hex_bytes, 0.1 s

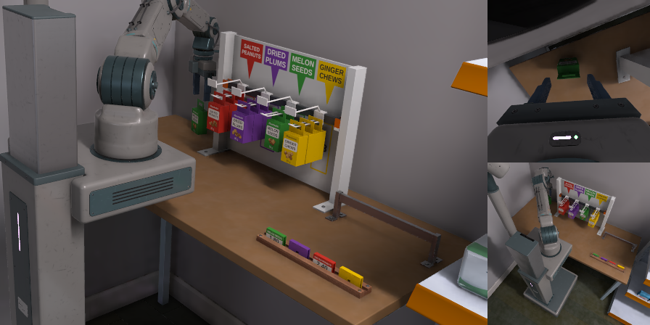R -96 573 2072, 1 100 0, 48 0 -88, 72. Base. Camera 707, 3 36 93, 100 -8 0

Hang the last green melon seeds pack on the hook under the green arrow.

7FF8008667FF7FF81D58B800800800
